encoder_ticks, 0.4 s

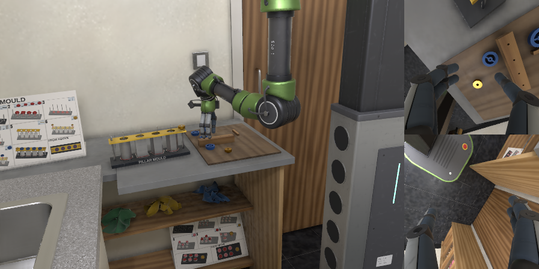R joints -37 -42 129 -4 -109 -2, 179 -160 904, 26 16 -95, 72 62 31, 126, tips 0 -75 146, 12 74 147, -12 74 147. L joints 31 -8 115 30 -88 123, 403 364 956, -7 5 -100, 86 -50 -9, 66, tips 0 52 146, 12 -31 146, -12 -31 146. Torso joints 757. Base. Camera -814 583 1384, 93 -14 -33, -17 -98 -6
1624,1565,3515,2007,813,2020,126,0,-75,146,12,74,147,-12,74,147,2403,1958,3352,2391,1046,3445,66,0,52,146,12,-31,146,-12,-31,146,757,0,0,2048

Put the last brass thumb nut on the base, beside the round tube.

1624,1565,3515,2007,813,2020,126,0,-75,146,12,74,147,-12,74,147,2317,1851,3365,2405,1207,3481,45,0,32,146,12,-29,147,-12,-28,147,757,0,0,2048
